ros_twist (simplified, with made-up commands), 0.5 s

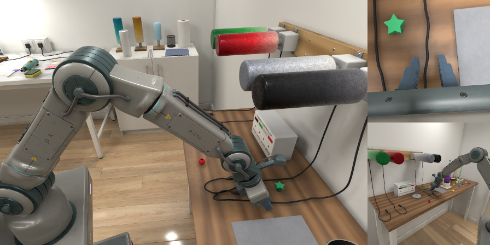R 678 -197 798, 49 -13 -86, -26 -96 -1, 28. Camera 334 -501 1344, 27 79 -55, 94 -34 -3

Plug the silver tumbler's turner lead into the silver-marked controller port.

twist: {linear: {x: -0.051, y: 0.124, z: 0.058}, angular: {x: 0.00, y: 0.00, z: 0.06}}
gripper: {position: 0.031}
